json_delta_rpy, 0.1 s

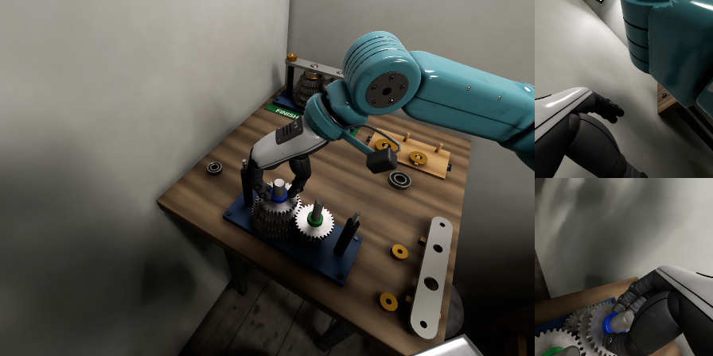R 415 -105 103, 0 0 -100, 31 95 0, 25, tips 15 22 124, 23 62 125, 6 62 125. L 151 360 206, 42 -23 -88, -77 42 -48, 96, tips 15 12 123, 21 -106 124, 4 -106 125. Base. Head -16 50. Camera 179 -21 432, 62 -18 -76, -27 -96 0

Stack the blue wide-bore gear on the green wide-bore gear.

{"right": {"position": {"x": 0.0, "y": 0.0, "z": 2.2}, "grip": 0.28, "index": {"index_x": 0.0, "index_y": 1.5, "index_z": 0.3}, "middle": {"middle_x": 0.1, "middle_y": 1.3, "middle_z": 0.2}}}
